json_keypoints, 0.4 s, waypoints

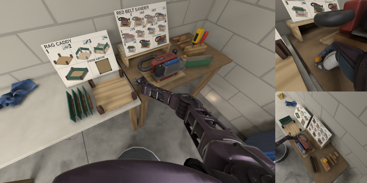R 638 30 14, 36 61 -70, 86 -51 0, 7, tips 13 25 104, 14 53 105, 6 37 55, -8 34 50, -18 33 45. Base. Head 2 56. Camera 123 2 632, 56 2 -83, 4 -100 0
{"arm": {"points": [594.3, -43.5, 98.1, 626.3, 36.8, 13.8, 649.4, 23.2, 13.8], "thumb": [12.6, 25.3, 103.7], "index": [13.7, 52.8, 104.9], "middle": [5.8, 36.9, 55.2], "ring": [-8.2, 34.1, 49.5], "little": [-17.6, 33.1, 44.9]}, "base": [0.0, 0.0, 0.000], "head": [0.039, 0.971]}

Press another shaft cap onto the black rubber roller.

{"arm": {"points": [576.2, -54.0, 124.0, 611.2, 24.6, 39.7, 628.4, 14.4, 39.8], "thumb": [14.6, 39.8, 98.9], "index": [15.7, 37.7, 99.8], "middle": [5.8, 37.9, 52.3], "ring": [-8.2, 35.1, 47.6], "little": [-17.6, 34.1, 43.9]}, "base": [0.0, 0.1, 0.000]}
